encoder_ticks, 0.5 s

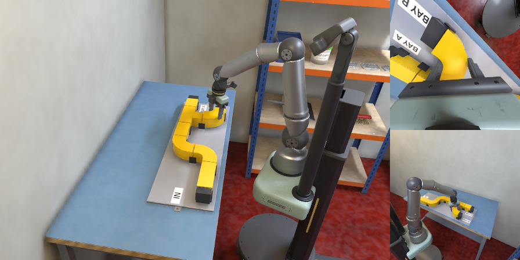R joints -2 8 -9 121 0 47 -72, 449 -52 81, 8 -3 -100, -90 42 -8, 61. Torso joints 395. Base. Camera -139 1255 980, 39 -72 -58, -87 -49 3
2028,2138,1946,3420,2046,2583,1228,61,395,0,0,2048

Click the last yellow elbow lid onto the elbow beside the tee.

2039,2169,1947,3388,2068,2635,1205,51,395,0,0,2048
